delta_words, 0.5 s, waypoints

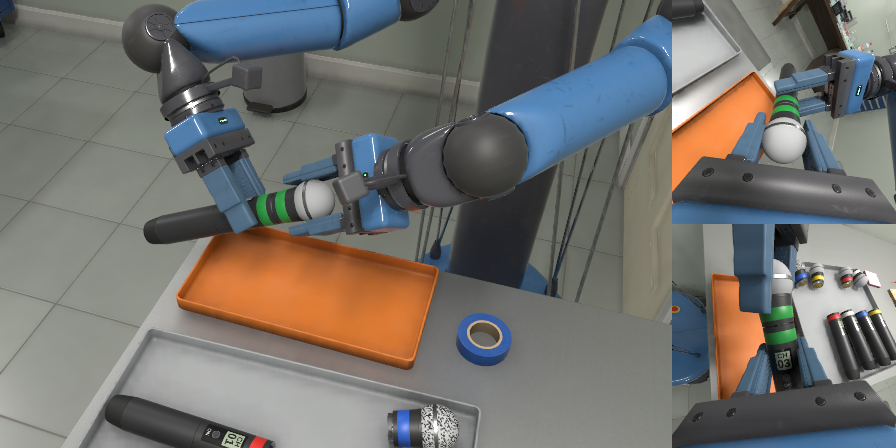R -98 516 538, 47 68 -57, -34 -46 -82, 35. L -39 493 531, -78 55 31, -12 -61 78, 47. Camera 645, 0 70 71, 100 0 0

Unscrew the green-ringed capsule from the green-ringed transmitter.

R left 1 away 1 tipaway 0 close 10 L left 2 tipleft 1 open 15
